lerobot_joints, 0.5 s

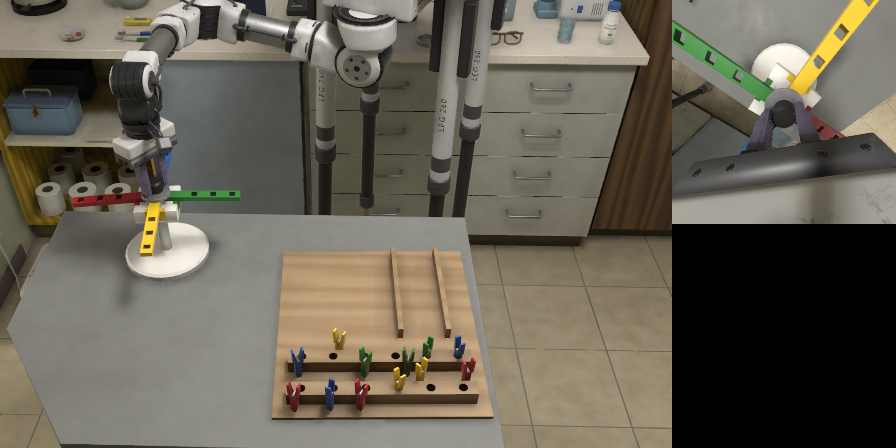R joints 81 99 -83 101 -79 95 -57, 678 -244 183, 0 1 -100, 98 -20 0, 30. Torso joints 676. Base. Camera 1532 569 1030, -69 -34 -64, -44 90 0
{"j1.pos": 80.8, "j2.pos": 99.4, "j3.pos": -83.1, "j4.pos": 101.1, "j5.pos": -79.0, "j6.pos": 94.5, "j7.pos": -57.1, "grip.pos": 27, "t1.pos": 675.5, "forward.pos": 0.0, "left.pos": 0.0, "turn_left.pos": 0.0}

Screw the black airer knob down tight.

{"j1.pos": 80.6, "j2.pos": 103.9, "j3.pos": -86.8, "j4.pos": 100.8, "j5.pos": -75.6, "j6.pos": 90.8, "j7.pos": 3.5, "grip.pos": 24, "t1.pos": 675.5, "forward.pos": -0.1, "left.pos": 0.1, "turn_left.pos": 0.0}
